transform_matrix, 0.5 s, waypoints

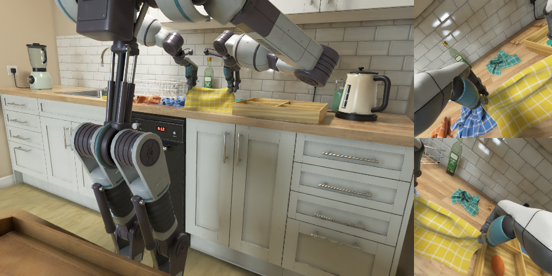R 630 -68 1030, 11 -1 -99, 99 -1 11, 0, tips 20 49 155, 26 66 155, 5 61 154. L 633 175 1032, 12 1 -99, -99 0 -12, 0, tips 22 -50 154, 31 -67 156, 7 -62 155. Base. Camera -654 -606 1128, 86 45 -25, 47 -88 3
right matrix: 0.011 0.994 0.110 0.630 1.000 -0.010 -0.010 -0.068 -0.009 0.110 -0.994 1.030; gripper: 0.000; thumb: 0.020 0.049 0.155; index: 0.026 0.066 0.155; middle: 0.005 0.061 0.154
left matrix: 0.001 -0.993 0.118 0.633 -1.000 0.000 0.013 0.175 -0.013 -0.118 -0.993 1.032; gripper: 0.000; thumb: 0.022 -0.050 0.154; index: 0.031 -0.067 0.156; middle: 0.007 -0.062 0.155
base: 0.000 0.000 0.000

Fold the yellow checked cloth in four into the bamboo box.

right matrix: 0.012 0.975 0.224 0.661 1.000 -0.009 -0.012 -0.069 -0.010 0.224 -0.975 1.002; thumb: 0.025 0.083 0.140; index: 0.029 0.044 0.146; middle: 0.007 0.051 0.149
left matrix: -0.005 -0.972 0.233 0.666 -1.000 0.007 0.006 0.175 -0.007 -0.233 -0.972 1.004; thumb: 0.025 -0.082 0.141; index: 0.029 -0.045 0.146; middle: 0.007 -0.052 0.150
